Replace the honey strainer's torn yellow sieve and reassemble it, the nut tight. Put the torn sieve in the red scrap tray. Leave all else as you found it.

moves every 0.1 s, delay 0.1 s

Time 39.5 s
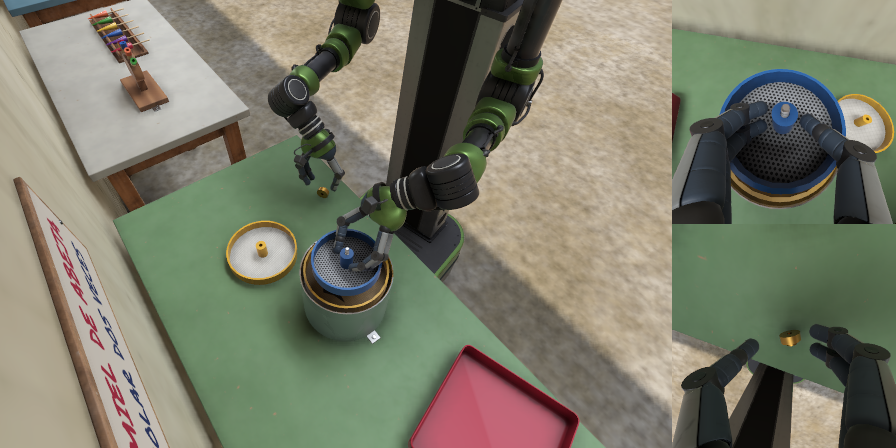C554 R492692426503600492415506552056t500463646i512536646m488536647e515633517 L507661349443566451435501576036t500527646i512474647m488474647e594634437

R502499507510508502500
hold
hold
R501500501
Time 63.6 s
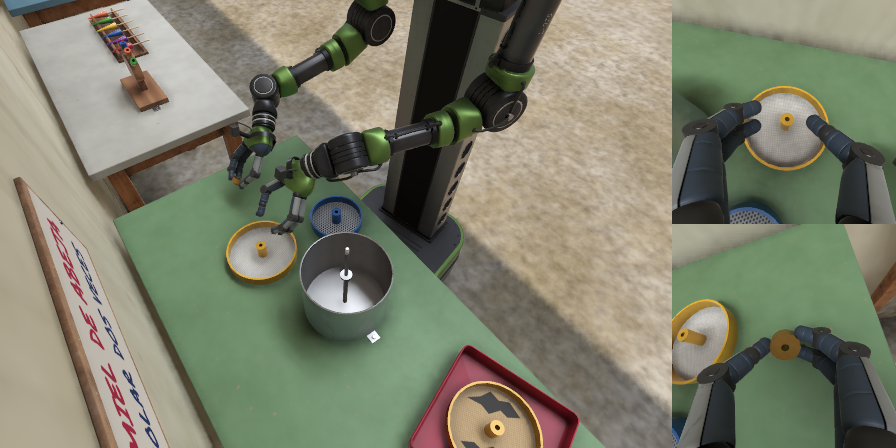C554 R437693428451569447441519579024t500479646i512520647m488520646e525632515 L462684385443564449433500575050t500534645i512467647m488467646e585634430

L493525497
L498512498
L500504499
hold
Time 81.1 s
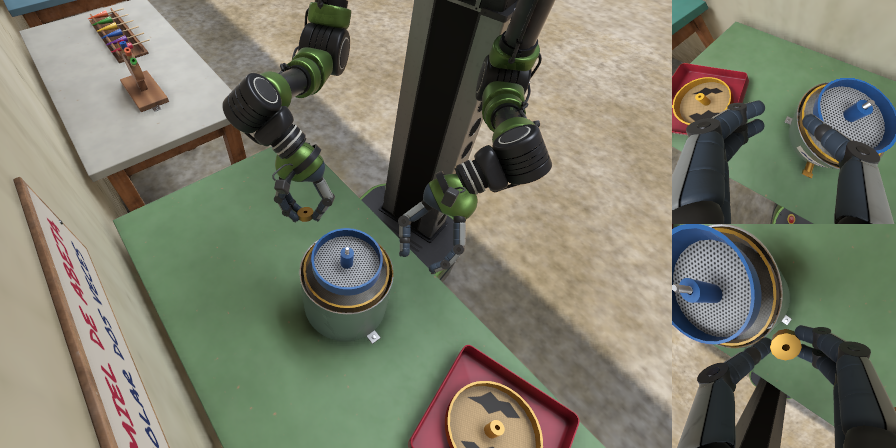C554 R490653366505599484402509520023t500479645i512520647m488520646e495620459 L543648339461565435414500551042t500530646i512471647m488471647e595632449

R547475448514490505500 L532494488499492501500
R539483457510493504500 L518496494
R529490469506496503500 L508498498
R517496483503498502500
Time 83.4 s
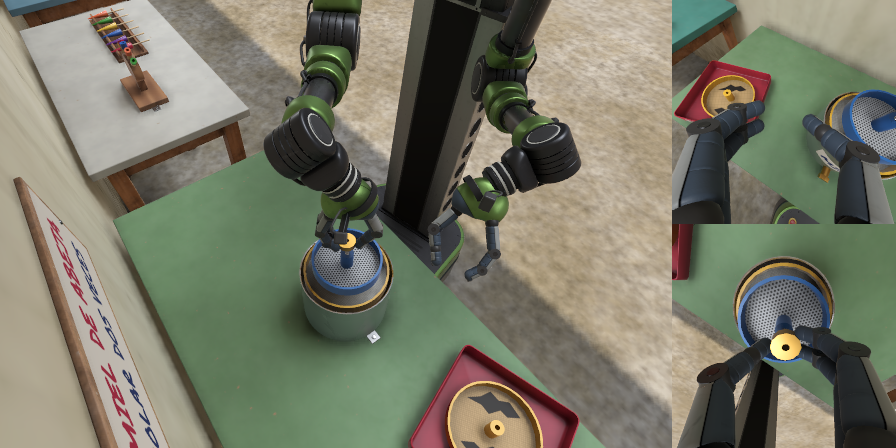C554 R507648348500600501401500511024t500479645i512520647m488520646e500602435 L552646336465564432411500545042t500530646i512471647m488471647e593632450

R501508502
R500508502
R500508502
R500508502i500490497
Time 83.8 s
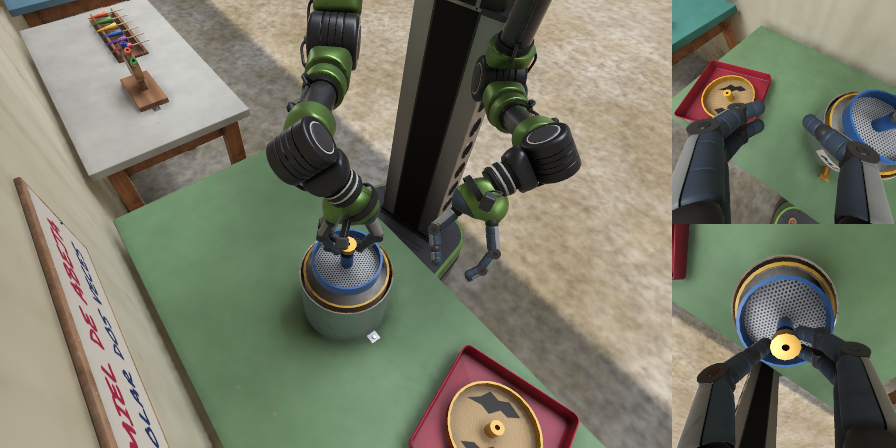C554 R507651348500600501401500511024t500479645i512520647m488520646e500602435 L552646336465564432411500545042t500530646i512471647m488471647e593632450

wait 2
Rt500510497i500489497
Rt500512496i500488496m500491497
Rt500513496i500487496m500490497
hold
R494500496t500507498i500493498m500495498
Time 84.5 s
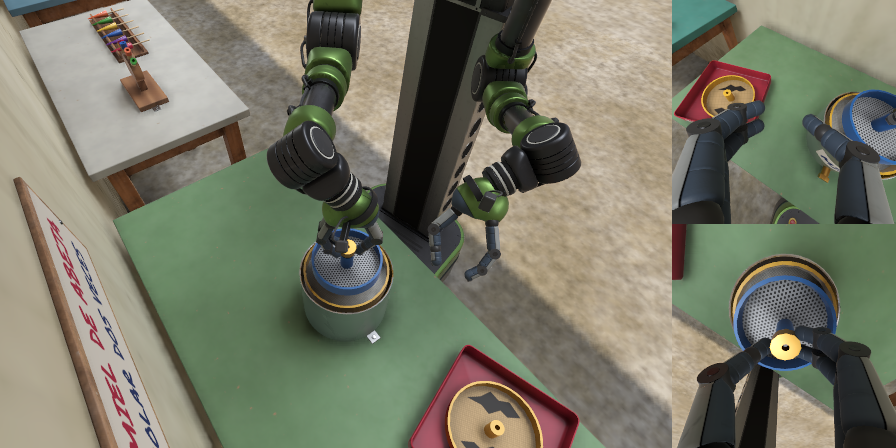C554 R507652348500600501401500511023t500479645i512520647m488519646e500602435 L552646336465564432411500545042t500530646i512471647m488471647e593632450

R482499484499499500500t500499500i500500501m500501500
R487498475t500499500i500502500m500502500
R507498470498500500500t500499499i500505500m500503500
R524499488t500499499i500506500m500505500
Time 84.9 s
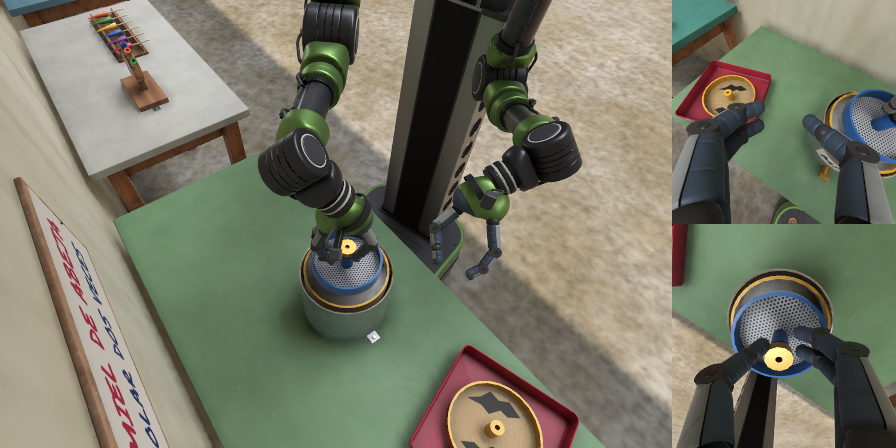C554 R504652342500600501401500510027t500477645i512521647m488521646e498594429 L552646336465564432411500545042t500530646i512471647m488471647e593632450

R523498516t500497500i500505500
R515498542
R510499557m500500501
R500500552t500499500m500490499
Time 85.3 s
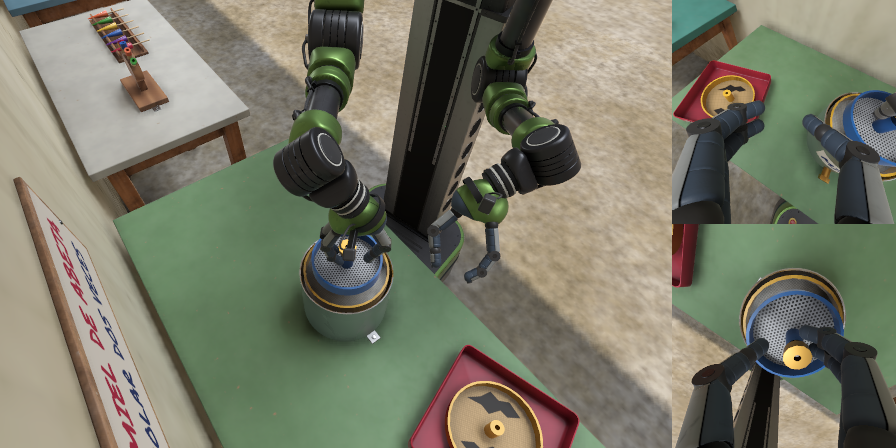C554 R510652349500600499401500510041t500474645i512532648m488532647e502605437 L551647336465564432411500545042t500530646i512471647m488471647e593632450

R479500531i500493499m500491499
R468500502i500491498m500497499
R474500479i500497500
R486500466m500501500
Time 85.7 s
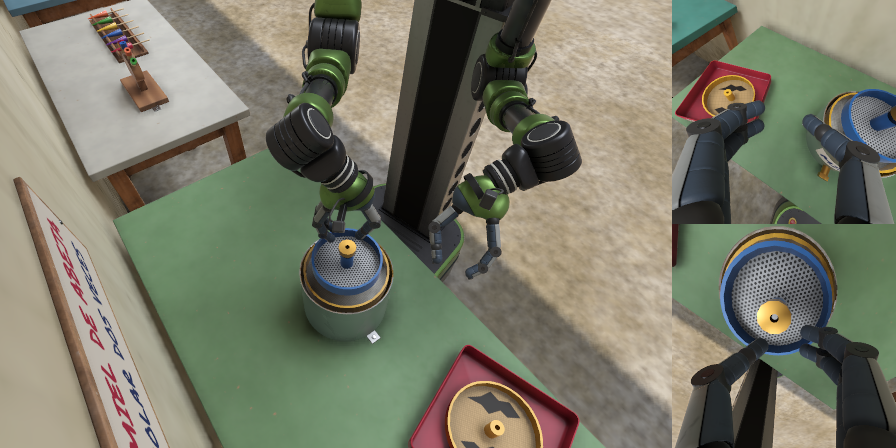C554 R503652354500600500401500510034t500474645i512525646m488524646e499607441 L552646336465564432411500545042t500530646i512471647m488471647e593632450

R492499462
R500499462
R519500469t500510499
R531499489t500507499
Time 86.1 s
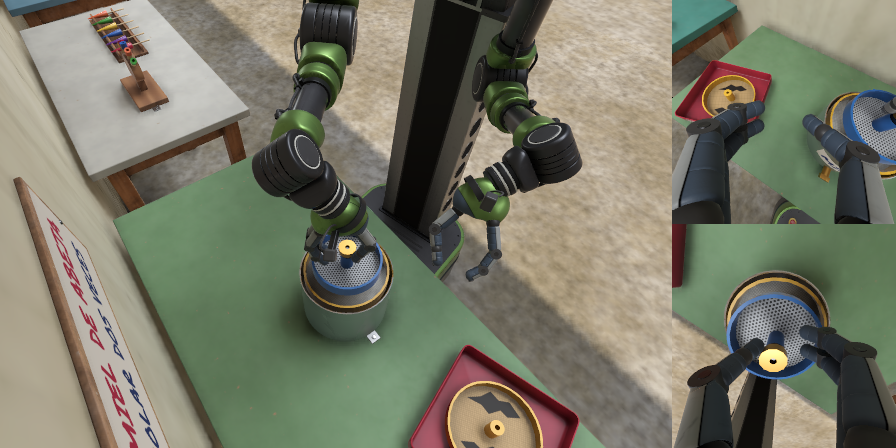C554 R504653341500600501401500510036t500472645i512525647m488525646e498594429 L552647336465564432411500545042t500530646i512471647m488471647e593632450

R526498517t500502500
R515498542t500499500
R510499556
R500500550m500490499
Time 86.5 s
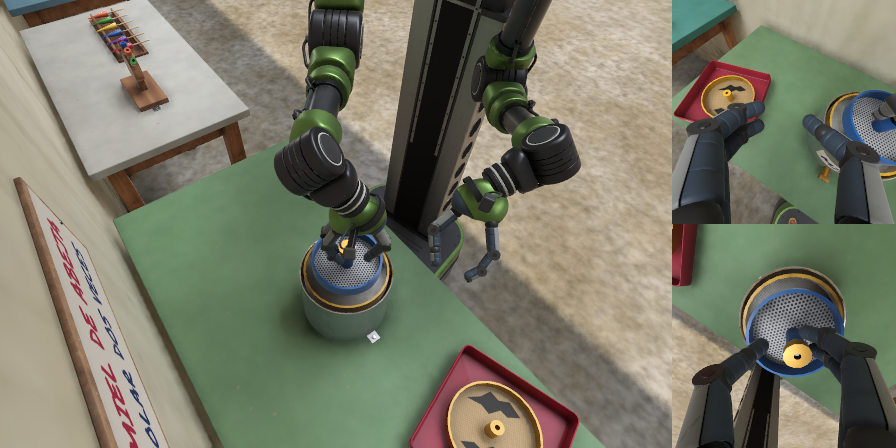C554 R510652349500600499401500510041t500474645i512532648m488532647e502605438 L551647336465564432411500545042t500530646i512471647m488471647e593632450

R479501530m500492499
R468500502i500491498m500498500
R474500480i500497499
R487500467i500500499
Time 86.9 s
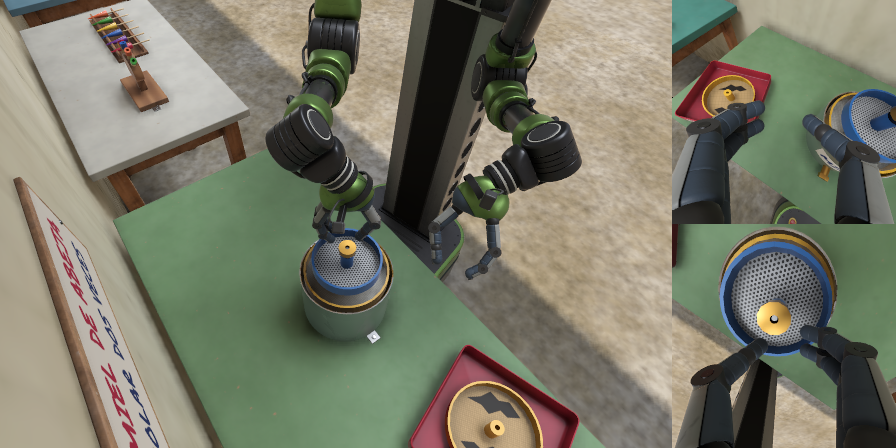C554 R503652354500600500401500510035t500473645i512525646m488525647e499607441 L552646336465564432411500545042t500530646i512471647m488471647e593632450

R492500462i500501500
R500499462
R519500469t500510499
R531499488t500507499
